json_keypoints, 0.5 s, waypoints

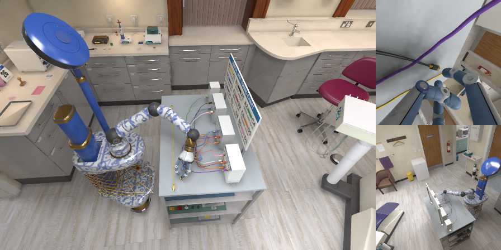R 509 -290 936, -31 -64 -70, -31 -63 71, 26, tips 0 28 102, 15 9 147, -15 9 146. Base. Camera 496 -793 1968, 6 65 -75, 100 -7 2
{"arm": {"points": [546.3, -213.8, 1020.1, 515.7, -275.7, 919.2, 501.5, -304.9, 951.9], "thumb": [0.0, 28.3, 102.5], "index": [15.1, 8.7, 147.1], "middle": [-15.1, 8.7, 146.1]}, "base": [0.0, 0.0, 0.000]}

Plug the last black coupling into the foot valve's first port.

{"arm": {"points": [551.4, -216.9, 988.6, 519.9, -278.3, 887.8, 505.4, -307.2, 920.4], "thumb": [0.0, 28.5, 101.5], "index": [15.2, 8.6, 147.1], "middle": [-15.0, 8.7, 146.1]}, "base": [0.1, 0.0, 0.000]}
